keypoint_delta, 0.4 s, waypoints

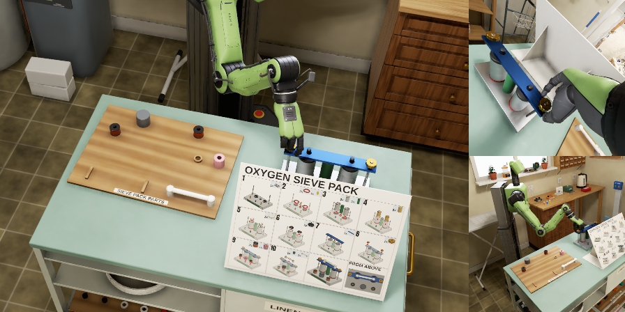R 214 1351 1140, 0 100 0, 19 0 -98, 20, tips 4 23 124, 26 71 126, 6 44 67, -10 42 60. Base. Camera 1500, 3 78 63, 100 -4 0

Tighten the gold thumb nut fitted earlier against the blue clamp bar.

R501500501503501480496501519t506521499i498475495m500500502r500500501 B500500500
